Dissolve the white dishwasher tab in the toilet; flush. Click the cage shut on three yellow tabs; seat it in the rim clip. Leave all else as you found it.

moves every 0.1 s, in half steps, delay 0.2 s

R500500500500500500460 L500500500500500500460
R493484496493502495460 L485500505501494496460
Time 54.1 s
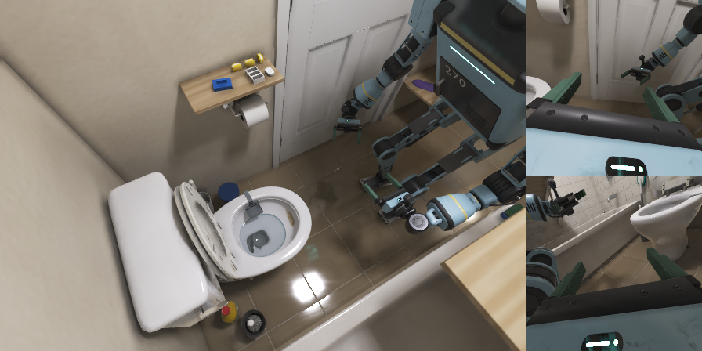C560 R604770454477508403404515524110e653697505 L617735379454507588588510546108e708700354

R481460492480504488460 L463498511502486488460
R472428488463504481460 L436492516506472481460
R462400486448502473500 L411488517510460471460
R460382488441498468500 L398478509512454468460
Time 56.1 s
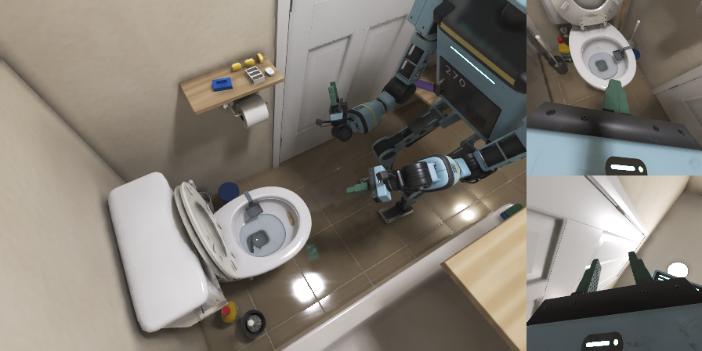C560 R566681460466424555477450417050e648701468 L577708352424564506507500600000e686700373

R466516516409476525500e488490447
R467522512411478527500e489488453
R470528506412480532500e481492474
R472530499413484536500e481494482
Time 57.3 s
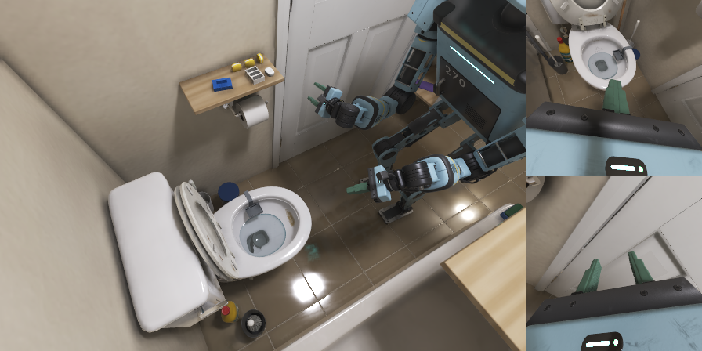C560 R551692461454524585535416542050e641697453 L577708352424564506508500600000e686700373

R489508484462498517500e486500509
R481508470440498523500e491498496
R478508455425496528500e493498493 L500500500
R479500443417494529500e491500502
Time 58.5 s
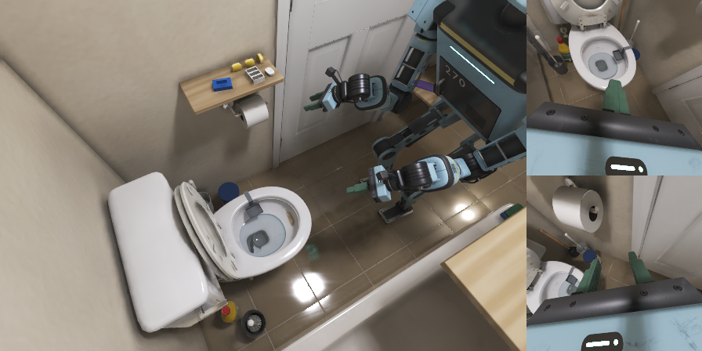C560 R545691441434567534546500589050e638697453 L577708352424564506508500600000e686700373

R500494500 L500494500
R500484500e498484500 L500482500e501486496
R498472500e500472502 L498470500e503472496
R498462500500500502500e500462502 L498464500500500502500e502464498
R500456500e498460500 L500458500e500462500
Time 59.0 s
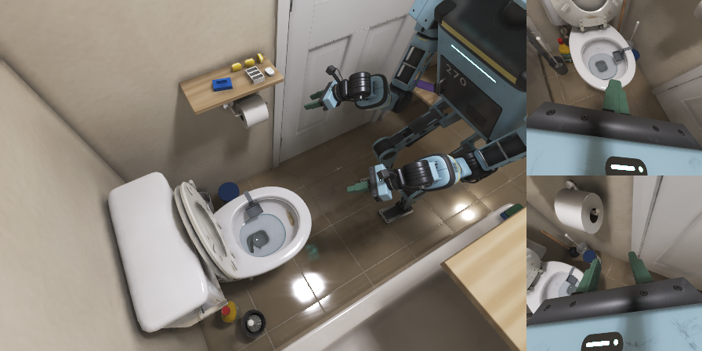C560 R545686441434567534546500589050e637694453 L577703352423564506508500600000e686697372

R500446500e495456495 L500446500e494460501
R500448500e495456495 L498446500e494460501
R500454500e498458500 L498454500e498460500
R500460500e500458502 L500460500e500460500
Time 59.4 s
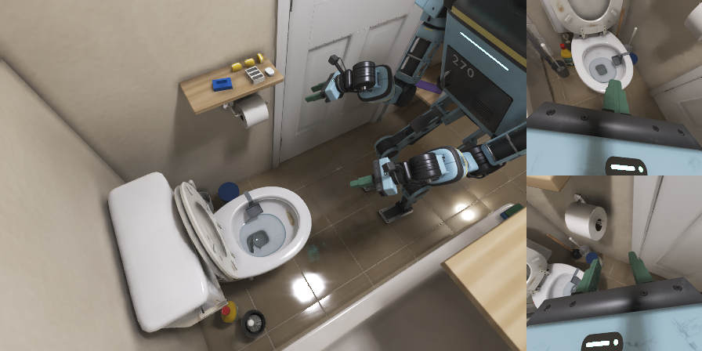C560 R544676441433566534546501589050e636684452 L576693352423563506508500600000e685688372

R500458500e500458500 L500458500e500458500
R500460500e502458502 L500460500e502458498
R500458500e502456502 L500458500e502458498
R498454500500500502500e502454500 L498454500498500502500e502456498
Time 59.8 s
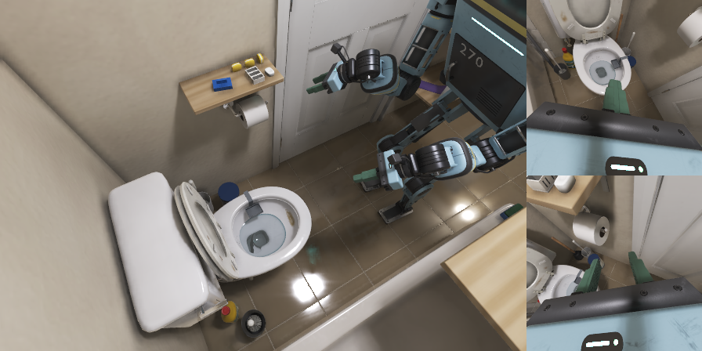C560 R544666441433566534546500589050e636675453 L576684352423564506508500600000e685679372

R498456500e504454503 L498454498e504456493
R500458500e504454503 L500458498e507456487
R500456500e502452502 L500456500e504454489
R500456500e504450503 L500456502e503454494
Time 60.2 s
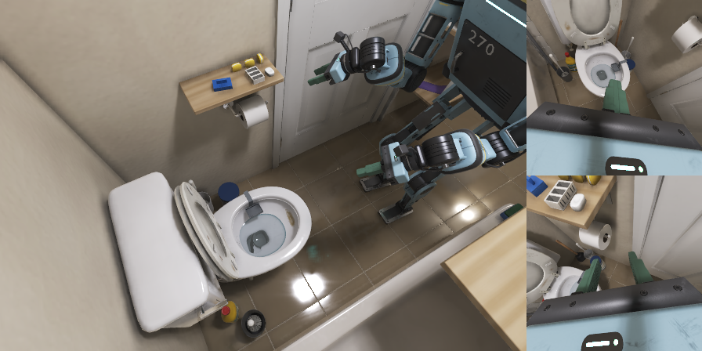C560 R544657441433566534546501589050e637665453 L576674351423563505507501600000e685670371

R500458500e503450505 L500458500e505452495
R500458500e505450507 L500460500e508452491
R500460500500500502500e507448505 L500460498e509452485
R500458500e507448507 L500458498e509450487
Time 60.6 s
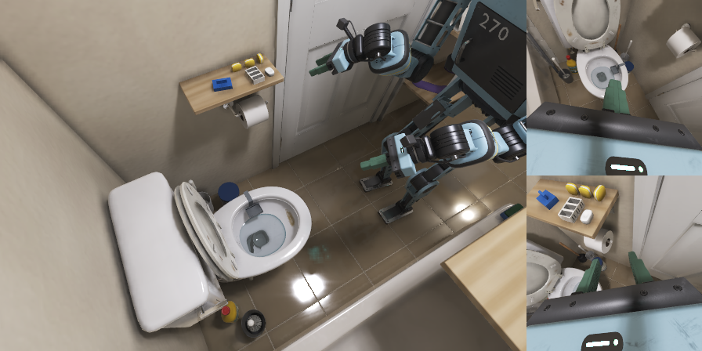C560 R544646441433566534546501589050e637654454 L576663352422563505508501600000e686659369

R500460498e501448515 L500460500e507450493
R502466500500500498500e498448518 L502464500e508452500
R504476501e505450517 L504474501e510454500
R502488500500500498500e509458514 L504488501502500498500e513460498
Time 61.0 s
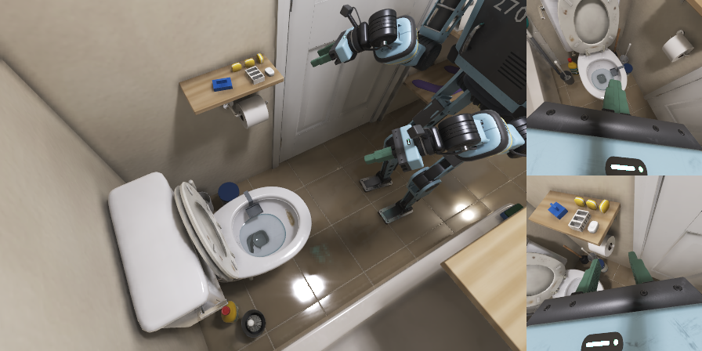C560 R544638441432565534546501589050e638643457 L576655352422563505508501600000e687648367

R502502500501500496500e507476507 L504502501503498496500e509478498
R504510501 L506510501e504494499
L504508501500500498500e502504500
L498492500
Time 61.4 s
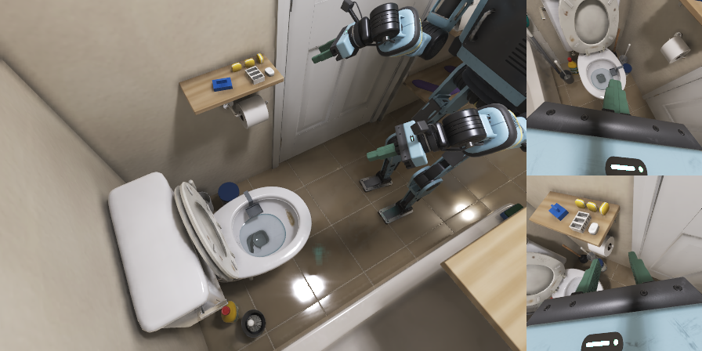C560 R545639441434567535546499589050e640637459 L577656352424565506507499600000e690643367

R498492500
hold
R494496501500494498508
R483498503501486496500
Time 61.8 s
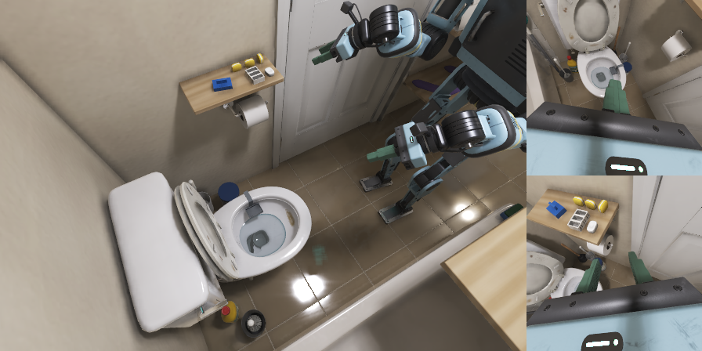C560 R545638441434567534546500589050e639637459 L577655352424564506507500600000e690643367

R468498506499474494500
R454500507500462490500
R445502510501454486500e468490516
R442504513501450484500e473484495
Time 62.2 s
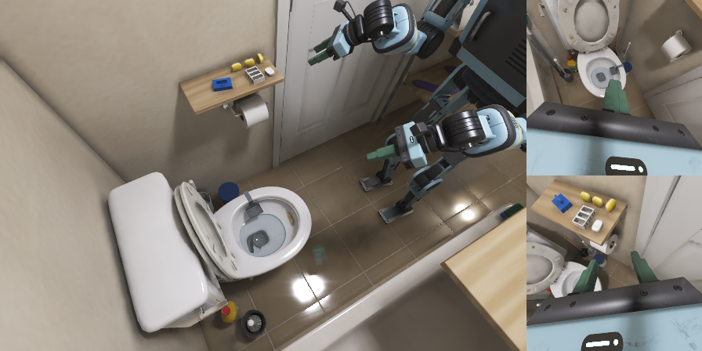C560 R537638442433571519524497597058e635637463 L577655352424564506507500600000e689643367

R440502513501448486500e469478482
R442502513501448486500e465468460
R444502514503450486500e461450431
R444504514503448484500e446428424
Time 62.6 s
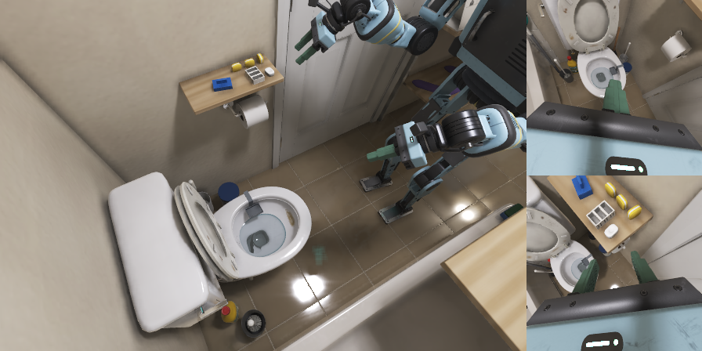C560 R526639445438578497491496599058e628632459 L577655352424564506507500600000e690643367

R447506512503448484500e431420448
R453504511503452486500e428426482
R459504512502458488500e434438505
R469498510502470492500e448452514
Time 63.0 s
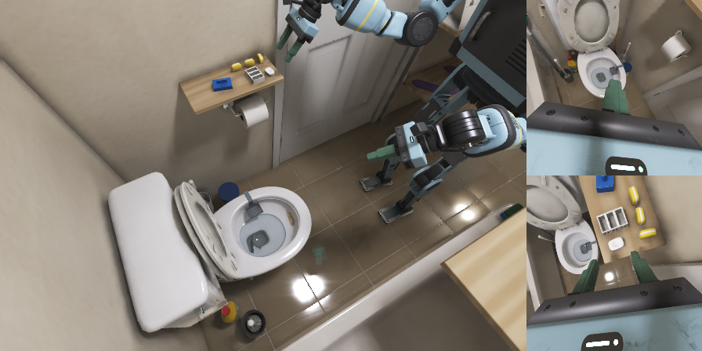C560 R513641447454585475450499587058e614616448 L577655352424564506507500600000e689643367

R482500507501480496500e467470514
R491498504500490498500
hold
hold
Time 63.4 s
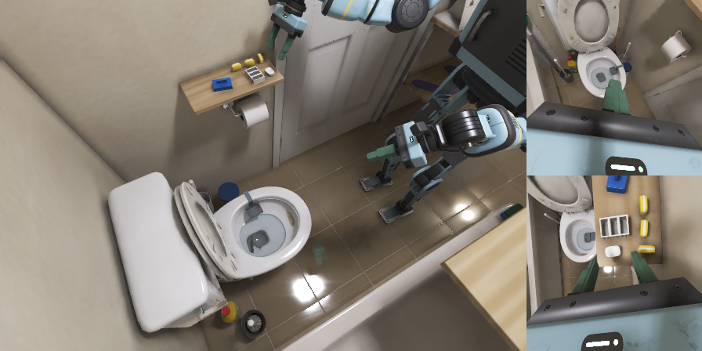C560 R510641448460587469439500580058e606609451 L577655352423564506507500600000e689643367

R500498500
R498504498500502500500
R494524491500506500500e504498489
R491544484500508500500e506494481
R488548479500508500500e502490482
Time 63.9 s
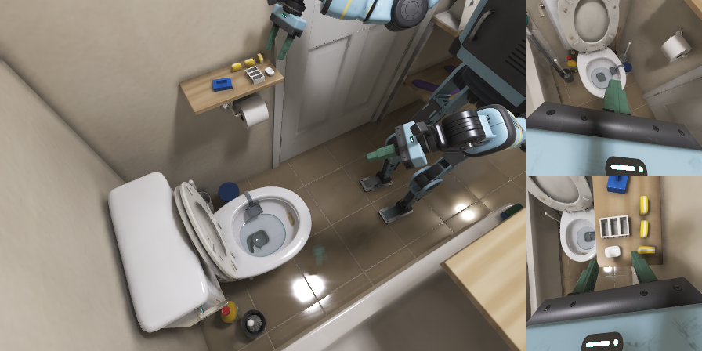C560 R509642448460587470440501580058e606608450 L577655352424564506507500600000e689643367

R485542481e498488491
R486538487e493490503
R487530491e493490505
R493514496
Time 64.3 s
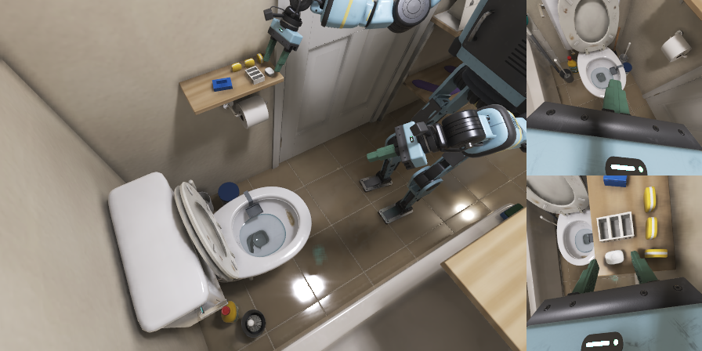C560 R507652444459587471444501583058e606606448 L577655352423564506507500600000e689643367

R498504500
R500500500500502500473
R500500500
hold
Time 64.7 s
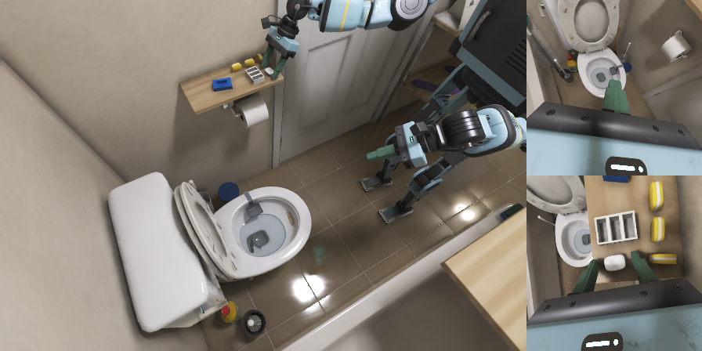C560 R505655443459587472444501583054e605605449 L577655352423564506507500600000e689643367

hold
hold
hold
R498472500500500500496
R496444499500504502500
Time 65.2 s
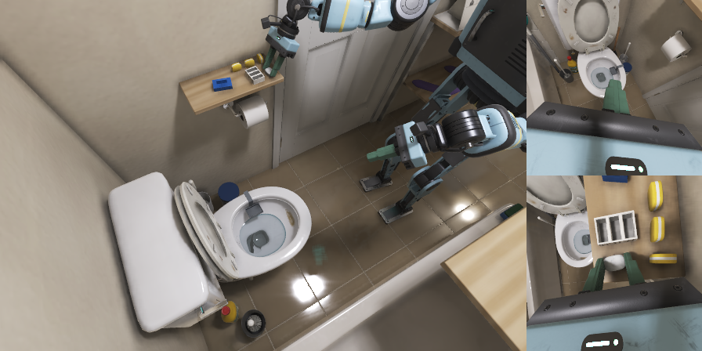C560 R505655443459587472445501583035e605605449 L577655352423564506507500600000e689643367

R491444496501520504500
R485466495501538504500
R479482494499550506500
R476488495498558508500
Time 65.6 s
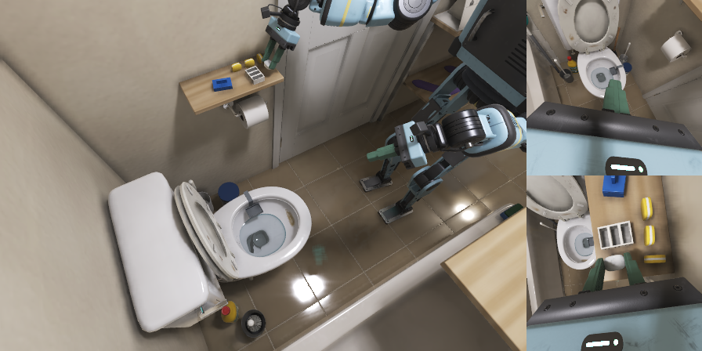C560 R504646443455586476453500589034e606602444 L577655352423564506507500600000e689643367

R476494495498562508500
R477492493498560508500
R478492496499556506500
R482494497499550506500
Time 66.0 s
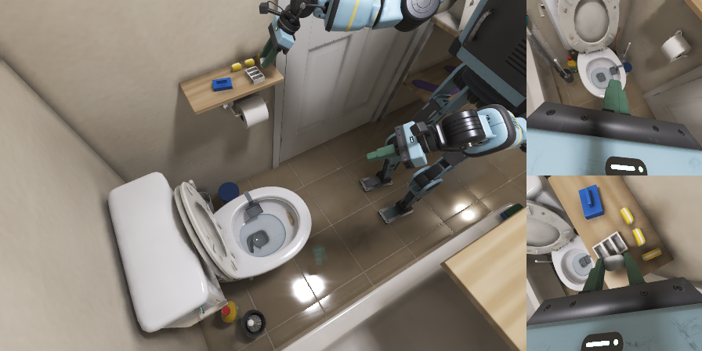C560 R499643442445583498495500600034e607599440 L577655352424564506507500600000e689643367

R486496499499540506500
R492498498499526504500
R496498499500514502500
hold
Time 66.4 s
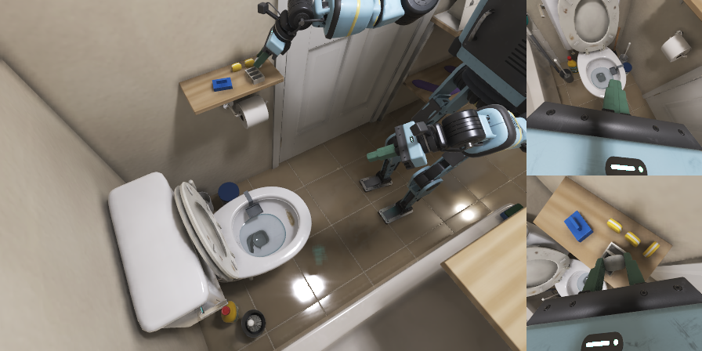C560 R495642441444581516528500596034e603595442 L577655352423564506507500600000e689643367

R500500500
hold
hold
Re498508510
Re497514516
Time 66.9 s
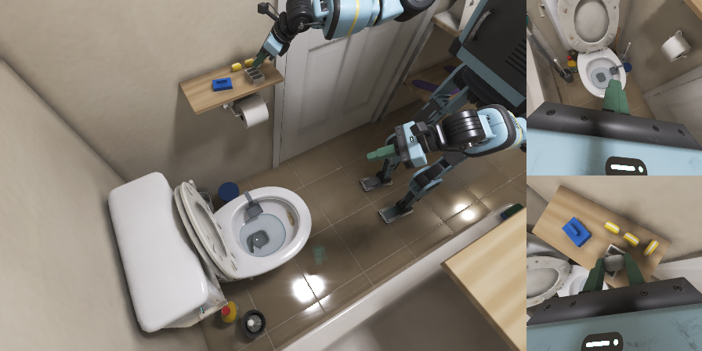C560 R495642441444581518532500595034e602595442 L577655352423564506507500600000e689643367

R500500500e497514518
Re497514518
R500500498e497512518
Re496512520
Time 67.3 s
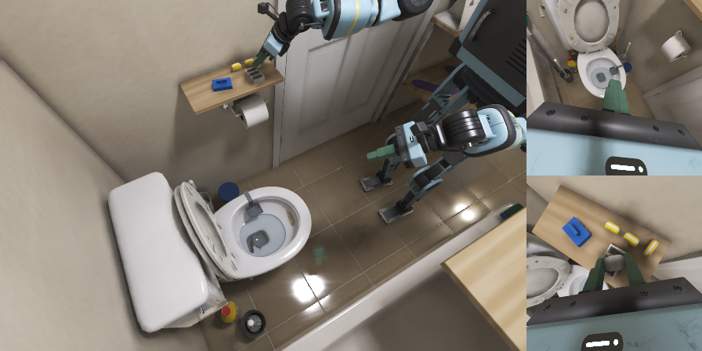C560 R495642441444581519532500595034e602597446 L577655352424564506507500600000e689643367

R498498498e494510519
Re494510519 L500500500
R505502493e499514514
R523502476e517522495
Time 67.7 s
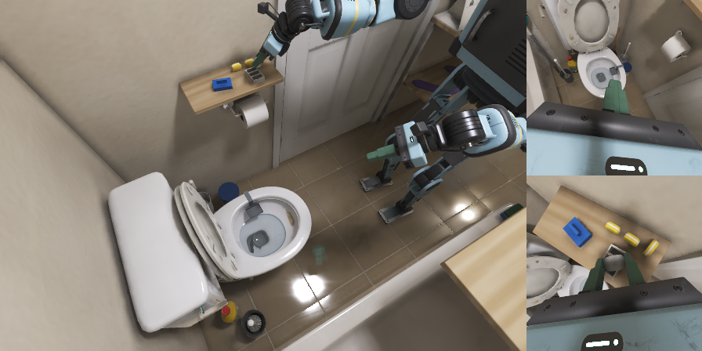C560 R495642441445581519532500595034e601600450 L577655352424564506507500600000e689643367

R541506455
R557510438500498500500
R564516431
R568526434500498500500e555542468
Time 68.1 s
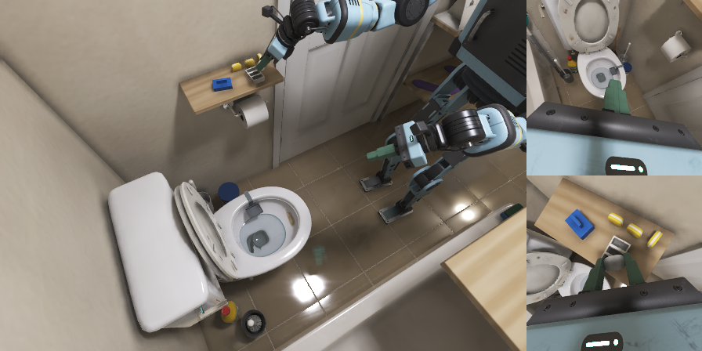C560 R501643434444581518532500595034e607606446 L577655352423564506507500600000e689643367

R568540444500496500500e551550492
R566558456500492500500e546556513
R561568467498490498500e542556525
R558578475498488498500e542552527
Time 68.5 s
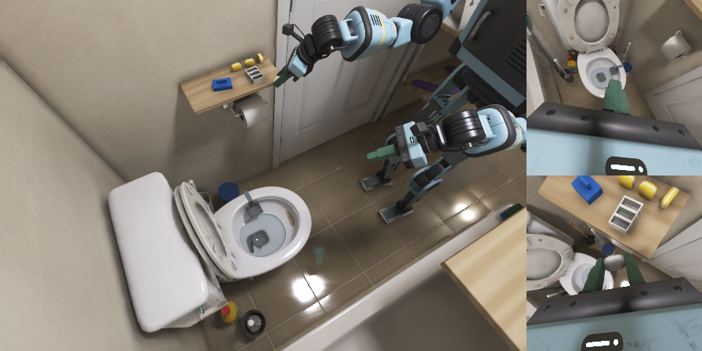C560 R518652420443581517528500596034e619617443 L577655352423564506507500600000e689643367

R555584478498486498500e542548527
R553580480500486500500e542542527
R554582482500488500500e540538524
R554582482498488500500e536534525
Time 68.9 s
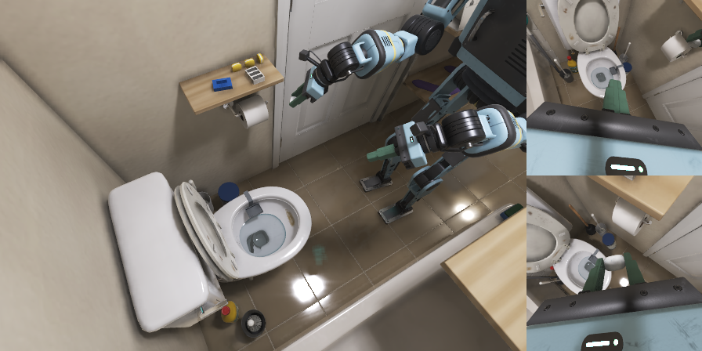C560 R530669415443582511519500598034e628627449 L577655352423564506507500600000e689643367

R552576484498488498500e532528525
R543564486500490498500e522520521
R533548490500492500500e516512513
R515522495e509506506
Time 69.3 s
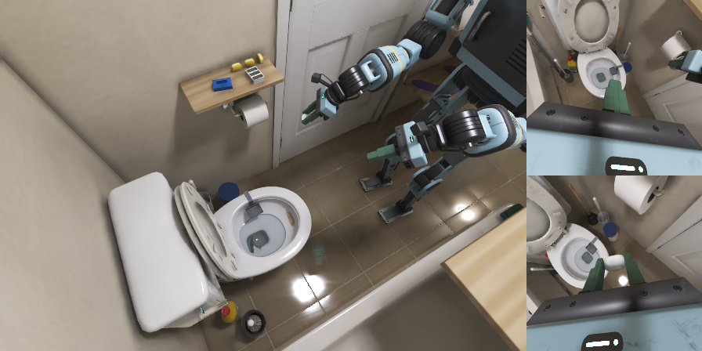C560 R540684412443582506512500599034e635633454 L577655352423564506507500600000e689643367

R504506499
R500504500500500498500
hold
hold
